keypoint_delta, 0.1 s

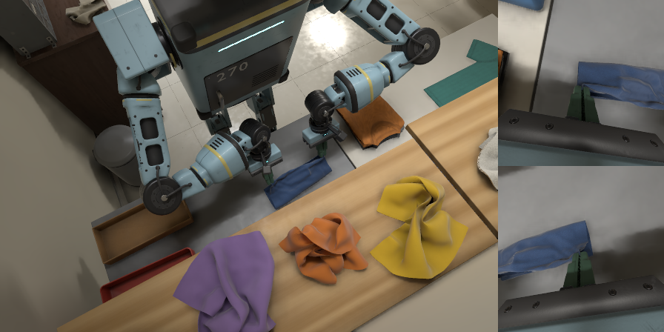R 12 971 338, 20 91 -38, -88 0 -47, 2. L 196 981 439, 16 94 -31, -89 0 -46, 2. Base. Camera 1045, -5 93 37, 100 6 0

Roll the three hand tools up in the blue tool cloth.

R510490484500504510492504505 L508492486492504506500504510 B500500500
